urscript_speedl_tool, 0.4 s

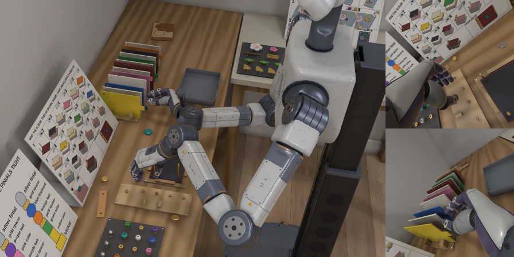R -89 1232 1561, -93 27 26, 27 -2 96, 10, tips 15 34 124, 21 59 125, 5 59 125, -13 60 122, -28 62 109. L -70 1230 1170, 0 100 0, 99 0 -17, 31, tips 15 -24 125, 21 -70 126, 4 -70 126, -12 -70 122, -28 -72 110. Base. Camera 1325, 4 66 75, 100 -6 0

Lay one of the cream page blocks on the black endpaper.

speedl(in_tool([0.003, -0.001, 0.009, 0.00, 0.00, 0.00]), a=5) # right
rq_move(228) # right
set_thumb([0.000, 0.000, 0.000]) # right
set_index([0.000, 0.000, 0.000]) # right
set_middle([0.000, 0.000, 0.000]) # right
set_ring([0.000, 0.000, 0.000]) # right
set_little([0.000, 0.000, 0.000]) # right
speedl(in_tool([0.000, 0.000, 0.000, 0.00, 0.00, 0.00]), a=5) # left
rq_move(173) # left
set_thumb([0.000, 0.000, 0.000]) # left
set_index([0.000, 0.000, 0.000]) # left
set_middle([0.000, 0.000, 0.000]) # left
set_ring([0.000, 0.000, 0.000]) # left
set_little([0.000, 0.000, 0.000]) # left
set_base([0.000, 0.000, 0.000])
